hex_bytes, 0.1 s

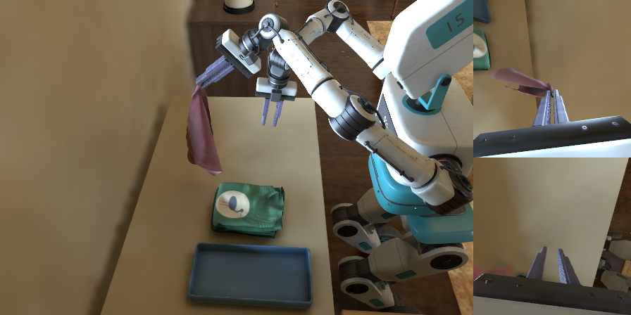R 75 888 1034, -14 99 1, 99 14 -8, 28. L -127 630 918, -77 63 6, -64 -77 -2, 8. Base. Camera 1790, -3 72 70, 100 5 0

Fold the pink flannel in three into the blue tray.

800800800800800800C867E17EA7EA81C802837F45800800800
